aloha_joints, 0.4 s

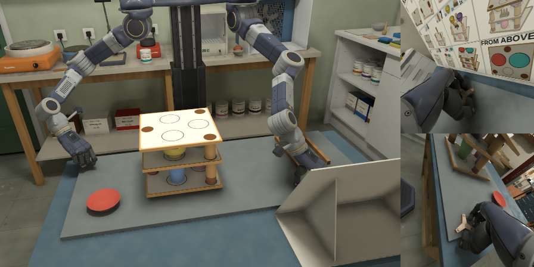R joints 99 59 -98 72 100 -66 -84, 361 -455 12, 0 0 -100, 65 76 0, 16, tips 17 26 106, 18 69 107, 6 44 74, -10 41 66, -21 39 59. L joints 19 63 -85 39 29 -64 86, 676 264 13, 1 0 -100, -66 -75 0, 16, tips 17 -25 106, 17 -69 108, 6 -43 74, -10 -40 66, -21 -39 59. Torso joints 645. Base. Camera 1367 -183 649, -87 14 -48, 17 98 -3
[0.328, 1.097, -1.484, 0.672, 0.513, -1.109, 1.497, 0.16, 0.017, -0.025, 0.106, 0.017, -0.069, 0.108, 0.006, -0.043, 0.074, -0.010, -0.040, 0.066, -0.021, -0.039, 0.059, 1.732, 1.031, -1.711, 1.258, 1.752, -1.149, -1.469, 0.16, 0.017, 0.026, 0.106, 0.018, 0.069, 0.107, 0.006, 0.044, 0.074, -0.010, 0.041, 0.066, -0.021, 0.039, 0.059, 0.645, 0.000, 0.000, 0.000]

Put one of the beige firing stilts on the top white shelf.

[0.327, 1.093, -1.483, 0.668, 0.509, -1.104, 1.500, 0.16, 0.017, -0.025, 0.106, 0.017, -0.069, 0.108, 0.006, -0.043, 0.074, -0.010, -0.040, 0.066, -0.021, -0.039, 0.059, 1.731, 1.025, -1.706, 1.247, 1.758, -1.156, -1.490, 0.16, 0.017, 0.026, 0.106, 0.018, 0.069, 0.107, 0.006, 0.044, 0.075, -0.010, 0.041, 0.067, -0.021, 0.039, 0.059, 0.645, 0.000, 0.000, 0.000]
